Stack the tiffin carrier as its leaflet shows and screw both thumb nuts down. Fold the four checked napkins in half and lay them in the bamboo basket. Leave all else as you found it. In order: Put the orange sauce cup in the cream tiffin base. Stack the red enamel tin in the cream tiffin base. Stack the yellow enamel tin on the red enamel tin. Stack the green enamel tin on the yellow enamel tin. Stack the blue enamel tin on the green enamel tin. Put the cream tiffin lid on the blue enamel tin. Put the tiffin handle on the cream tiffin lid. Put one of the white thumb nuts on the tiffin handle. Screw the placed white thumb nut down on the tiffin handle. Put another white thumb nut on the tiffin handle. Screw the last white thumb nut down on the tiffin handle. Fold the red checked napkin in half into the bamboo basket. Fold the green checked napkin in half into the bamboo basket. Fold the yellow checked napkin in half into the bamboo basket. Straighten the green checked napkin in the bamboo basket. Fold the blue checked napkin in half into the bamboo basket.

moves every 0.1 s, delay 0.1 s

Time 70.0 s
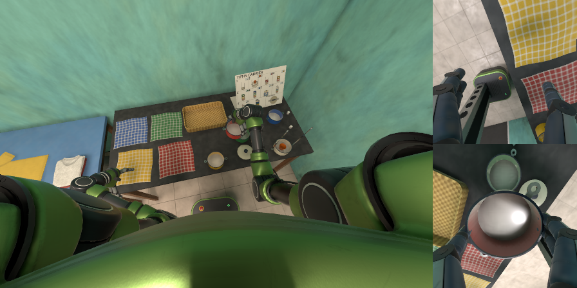C564 R537691371499600501568501427113t500434646i512563647m488563647e555652273 L379699288500600500524500597126t500575645i512426647m488426647e454654238

R552469493499497499500
R551468493500497499500
R551469493500497499500
R551469493500497500500
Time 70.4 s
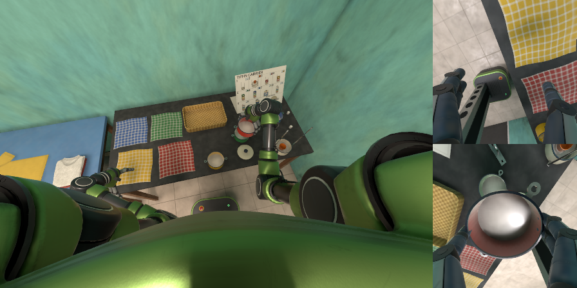C564 R554681370499600501571501429113t500434646i512563647m488563647e559652275 L379699288500600500524500597126t500575645i512426647m488426647e453654238

R552468493
R552469493499498500500
R552470492499497500500
R553474493
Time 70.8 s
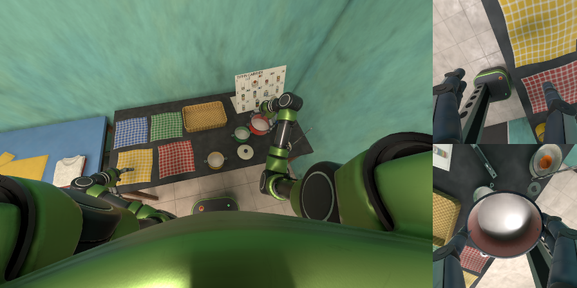C564 R571671368499600501573501431113t500434646i512563647m488563647e564650279 L379699288500600500524500597126t500575645i512426647m488426647e453654238

R554479492500498499500
R556486492
R557492492
R559495492
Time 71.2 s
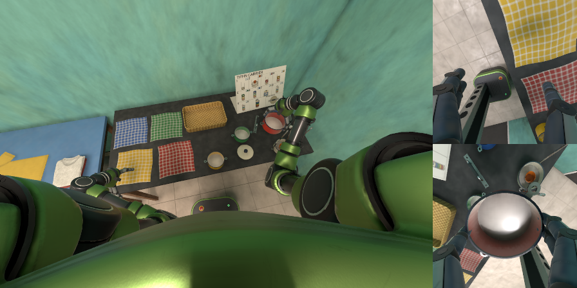C564 R589665366499600501574501433113t500434646i512563647m488563647e570648283 L379699288500600500524500597126t500575645i512426647m488426647e453654238

R559497492
R560498492t500520503i500478502m500478502
R559499492
R557499492
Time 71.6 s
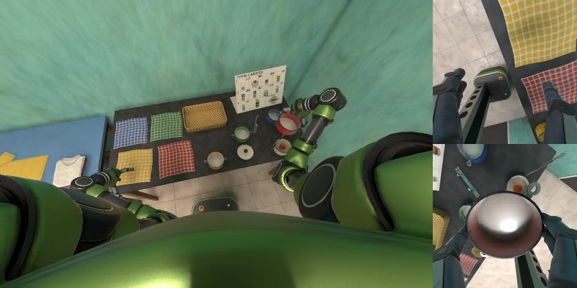C564 R608665363499600501574501433113t500433646i512563647m488563647e578646286 L379699288500600500524500597126t500575645i512426647m488426647e453654238

R553500492
R541506494
R529513495
R516519497
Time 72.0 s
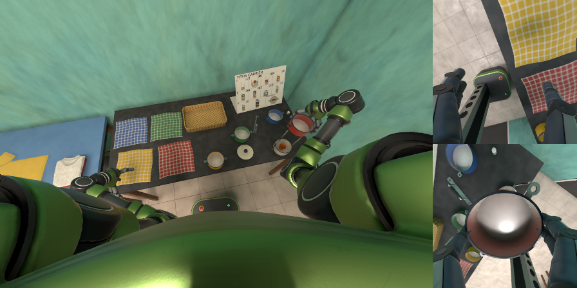C564 R623667362499600501574501433113t500433646i512563647m488563647e585643288 L378699288500600500524500597126t500575645i512426647m488426647e453654238

R507522498
R502520498
R500516499
R499509499
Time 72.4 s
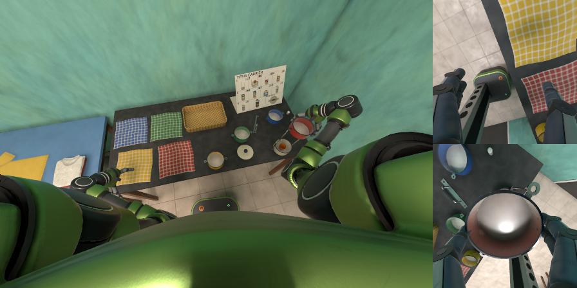C564 R625674362499600500574501433113t500433646i512563647m488563647e585644286 L379699288500600500524500597126t500575645i512426647m488426647e453654238

R499504499
hold
hold
hold
hold
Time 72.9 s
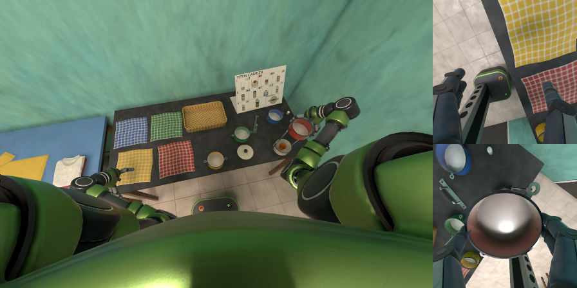C564 R625676362500600501574501433113t500433646i512563647m488563647e585644286 L379699288500600500524500597126t500575645i512426647m488426647e453654238

hold
R499499498
R498499498
hold
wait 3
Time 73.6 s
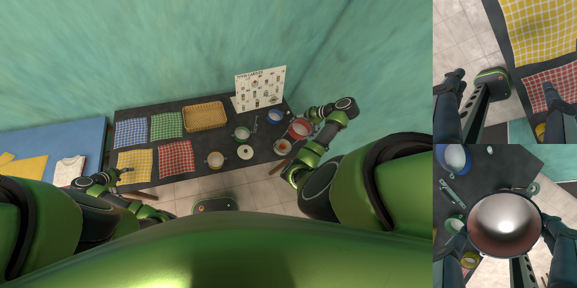C564 R625676361500600501574501433113t500433646i512563647m488563647e584644286 L379699288500600500524500597126t500575645i512426647m488426647e453654238

hold
R499499500499500500500
hold
R499500500
R499502499
R499503499
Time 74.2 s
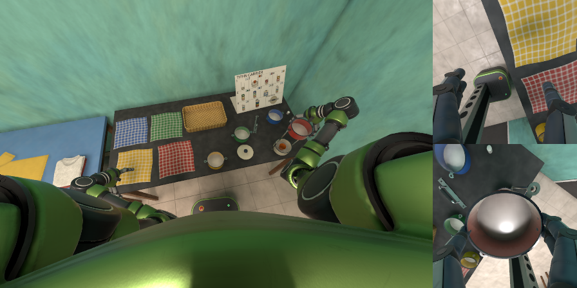C564 R625676362500600499574500433113t500433646i512563647m488563647e584644286 L379699288500600500524500597126t500575645i512426647m488426647e453654238

R499504499
R500504499
R500505499
R500505498
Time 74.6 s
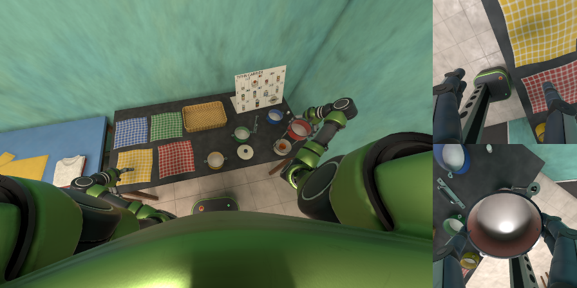C564 R625678362500600499574500433113t500433646i512563647m488563647e584644286 L379699288500600500524500597126t500575645i512426647m488426647e453654238

R499505498
R499505498
R499504499
R499504499
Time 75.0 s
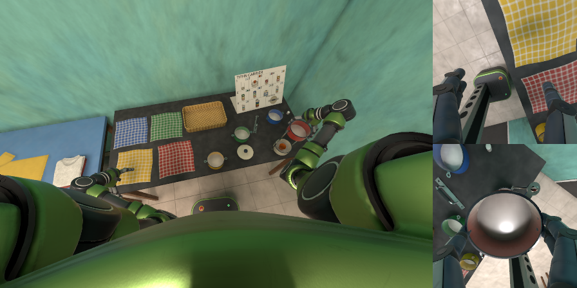C564 R624680362500600499574500432113t500433646i512563647m488563647e584644286 L379699288500600500524500597126t500575645i512426647m488426647e453654238

hold
hold
R500499499
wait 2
R500501499
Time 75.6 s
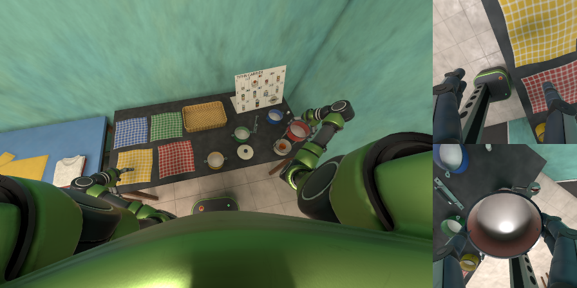C564 R625681362500600499574500433113t500433646i512563647m488563647e584644285 L379699288500600500524500597126t500575645i512426647m488426647e453654238

R499504499
R499508499
R499511499
R499514499
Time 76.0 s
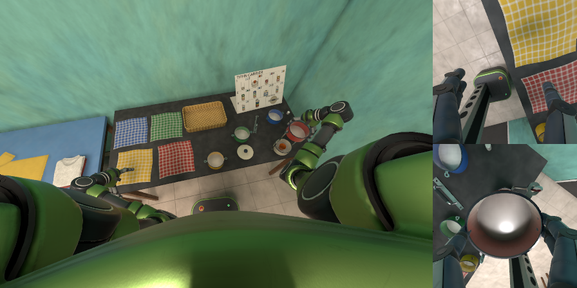C564 R624684362500600500574500433113t500433646i512563647m488563647e583645285 L379699288500600500524500597126t500575645i512426647m488426647e453654238

R500518498
R500522498
R500525498
R499527499
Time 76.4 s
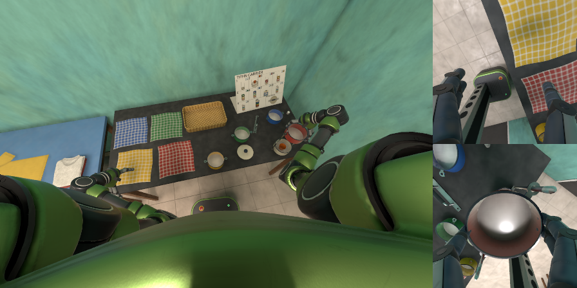C564 R625691362499600499574500433113t500433646i512563647m488563647e583645284 L379699288500600500524500597126t500575645i512426647m488426647e453654238

R499528499
R499528499
R499528498
R500528499
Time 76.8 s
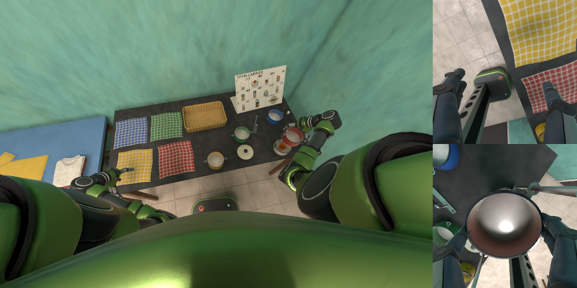C564 R624700362499600499574500433113t500433646i512563647m488563647e582645284 L379699288500600500524500597126t500575645i512426647m488426647e453654238

R499528498
R500528499
R499528499
R500527499
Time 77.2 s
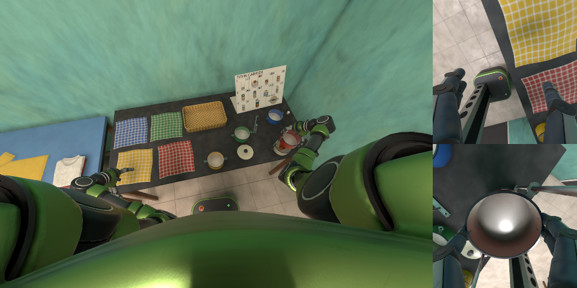C564 R625710362499600499574500433113t500433646i512563647m488563647e583645284 L379699288500600500524500597126t500575645i512426647m488426647e453654238

R499527499
R500525499
R500523499501500499500
R500519499
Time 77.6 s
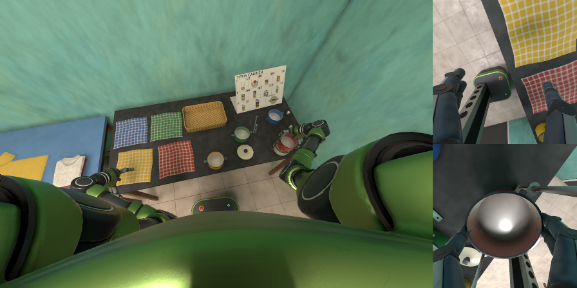C564 R625719362500600499574500433113t500433646i512563647m488563647e584644285 L379699288500600500524500597126t500575645i512426647m488426647e453654238

R499515498
R499512499
R499508499
R499505499
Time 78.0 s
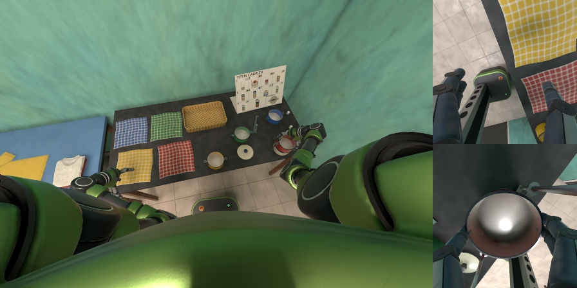C564 R624724362500600500574500433113t500433646i512563647m488563647e584644286 L379699288500600500524500597126t500575645i512426647m488426647e453654238

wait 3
R500498499
R500498499
hold
hold
R500500499
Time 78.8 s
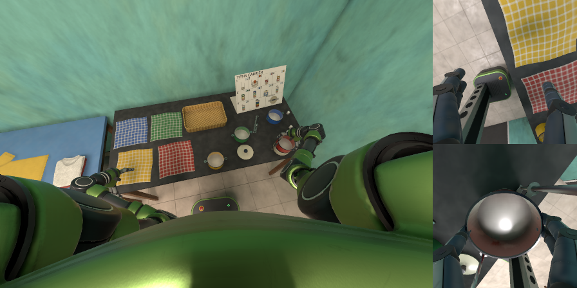C564 R624725362500600500574500433113t500433646i512563647m488563647e584644286 L379699288500600500524500597126t500575645i512426647m488426647e453654238

R500501499
R499502499
R499502499
R499502499
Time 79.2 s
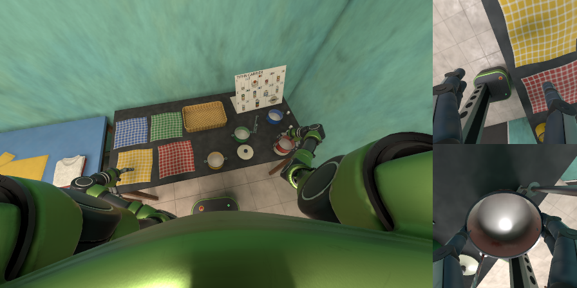C564 R624726362500600500574500433113t500433646i512563647m488563647e584644286 L379699288500600500524500597126t500575645i512426647m488426647e453654238

R500502499
R500502499
R500502499
R500502499
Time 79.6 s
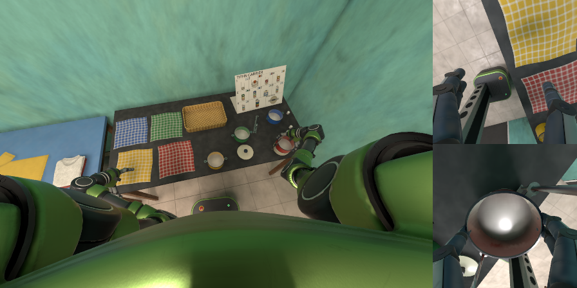C564 R624727362500600500574500433113t500433646i512563647m488563647e585643287 L379699288500600500524500597126t500575645i512426647m488426647e453654238

R499503499
R499503499
R499504499
R499504499
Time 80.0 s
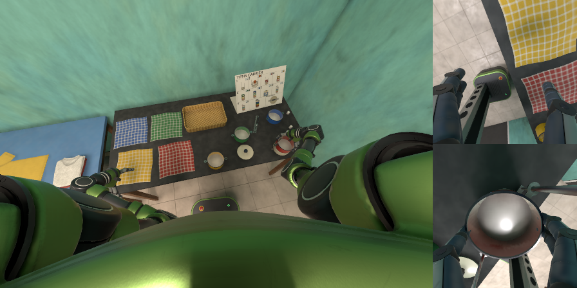C564 R625727362501600500574499432113t500433646i512563647m488563647e585643288 L379699288500600500524500597126t500575645i512426647m488426647e453654238

R500499499
hold
hold
hold
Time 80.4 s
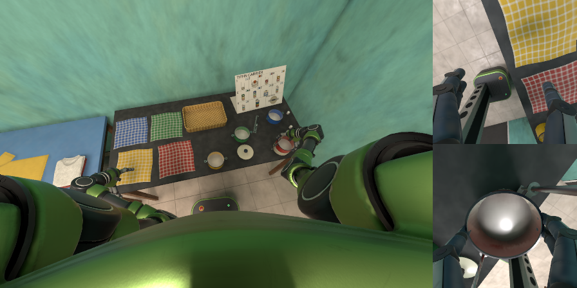C564 R625727362501600500574499432113t500433646i512563647m488563647e585643287 L379699288500600500524500597126t500575645i512426647m488426647e453654238

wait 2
Rt500512503i500487502m500487502
Rt500502501i500498501m500498501
Rt500499500i500501500m500501500
Rt500498500i500502500m500502500
Rt500497500i500503500m500503500
Rt500495500i500508500m500507500
Rt500495500i500508500m500508500
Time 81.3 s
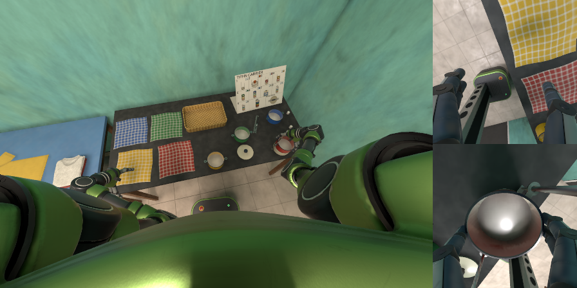C564 R625727362500600500574500433124t500428645i512568647m488568647e585643287 L379699288500600500524500597126t500575645i512426647m488426647e453654238

R499499499t500497500
hold
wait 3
R500495499
R500489499
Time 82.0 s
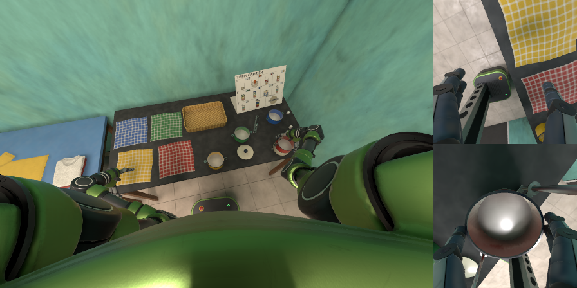C564 R624727362500600500574500433126t500425645i512574647m488574647e585643287 L379699288500600500524500597126t500575645i512426647m488426647e453654238

R500482499
R499478500500501500500
R498477502500504500500
R497479506500509500500
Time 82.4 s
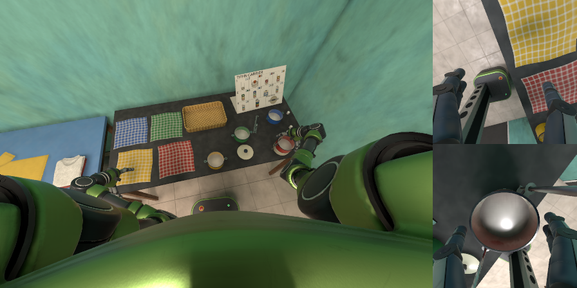C564 R624722362500600500573500432126t500425645i512574647m488574647e583644285 L379699288500600500524500597126t500575645i512426647m488426647e453654238

R496481511500514500500
R494483514500518500500
R491485517500519500500
R486487519500518500500
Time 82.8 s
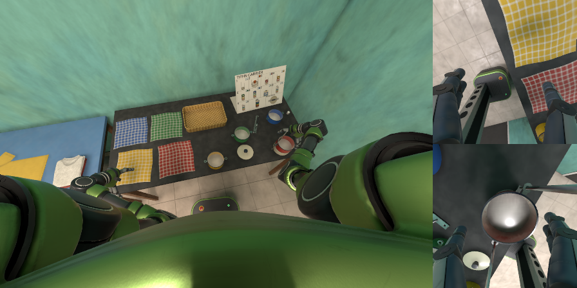C564 R623716366500600500562500421126t500425645i512574647m488574647e581645285 L379699288500600500524500597126t500575645i512426647m488426647e453654238

R481489520500507500500
R475492522501495500500
R470495524501485500500
R465497524500480500500
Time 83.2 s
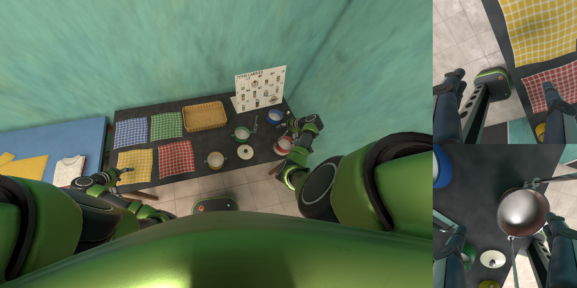C564 R617713373500600500557500418126t500425645i512574647m488574647e579645288 L379699288500600500524500597126t500575645i512426647m488426647e453654238

R462498524500479500500
R460499522500479501500
R458500515500482501500
R455500507500485501500
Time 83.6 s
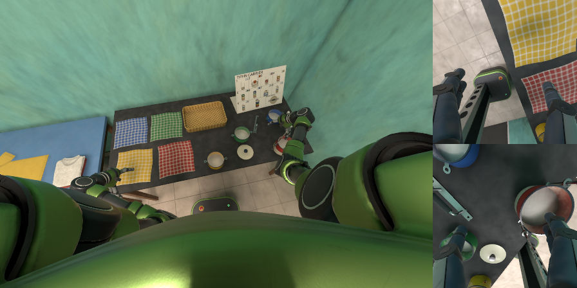C564 R605713381500600500574499433126t500425645i512574647m488574647e577642294 L379699288500600500524500597126t500575645i512426647m488426647e453654238

R451502496
R449502486501496500500
R447503478
R445503474501501500500
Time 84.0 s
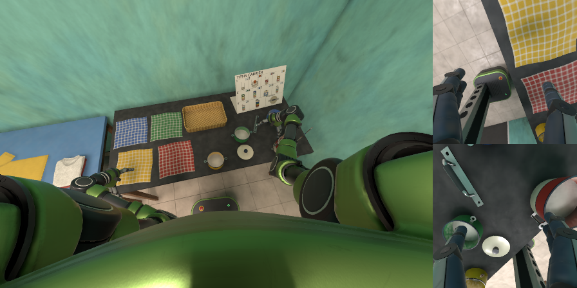C564 R589713379500600500581500441126t500425645i512574647m488574647e570647288 L379699288500600500524500597126t500575645i512426647m488426647e453654238

R444504472500502500500
R444504471
R445505471500502501500
R445505471500502501500
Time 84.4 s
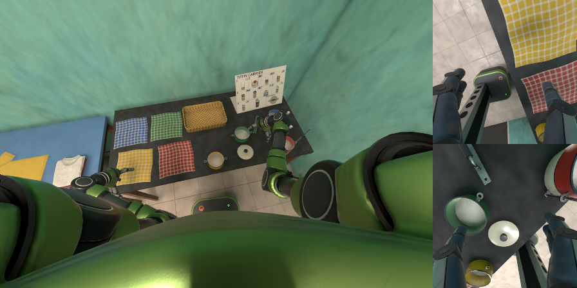C564 R571715371501600500580499440126t500425645i512574647m488574647e562652275 L379699288500600500524500597126t500575645i512426647m488426647e453654238

R445505471500502501500
R444504470
R444504470500502501500
R445504471
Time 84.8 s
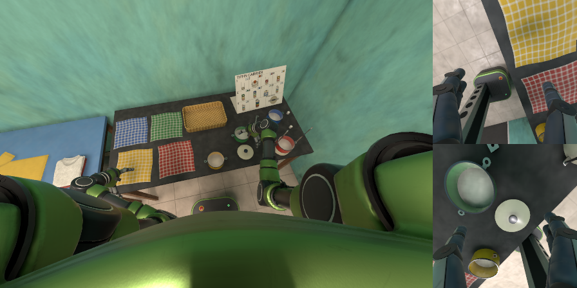C564 R553716362500600500579500438126t500425645i512574647m488574647e557654264 L379699288500600500524500597126t500575645i512426647m488426647e453654238

R445504471500502500500
R445504471500502500500
R445505471
R445505471500502501500
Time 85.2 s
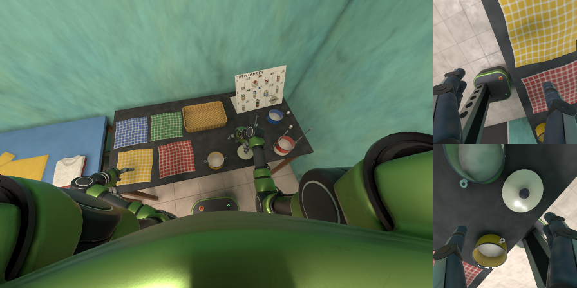C564 R534718352501600500577499436126t500425645i512574647m488574647e557654255 L379699288500600500524500597126t500575645i512426647m488426647e454654238

R445504471
R445504470500502501500
R446504471
R449505473501502501500
